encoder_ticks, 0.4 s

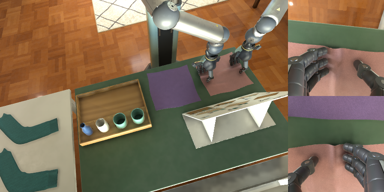R joints 72 -9 -119 72 -61 -8 -7, 406 89 18, -2 -1 -100, -100 -2 2, 48, tips 0 -44 145, 23 23 147, 0 21 147, -23 25 147. L joints 77 48 -124 101 -49 -16 -40, 410 292 18, -1 1 -100, 100 1 -1, 50, tips 0 44 145, 23 -26 147, 0 -24 147, -23 -20 146. Torso joints 833. Base. Camera 965 -345 933, -50 5 -87, 26 96 -9
2868,1940,696,2867,1353,1956,1965,48,0,-44,145,23,23,147,0,21,147,-23,25,147,2926,2594,634,3199,1493,1868,1596,50,0,44,145,23,-26,147,0,-24,147,-23,-20,146,833,0,0,2048

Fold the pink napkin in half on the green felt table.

2865,1942,695,2882,1352,1940,1980,11,0,-18,140,23,10,143,0,9,143,-23,12,143,2922,2602,632,3212,1501,1856,1596,9,0,16,139,23,-11,143,0,-9,143,-23,-7,143,833,0,0,2048
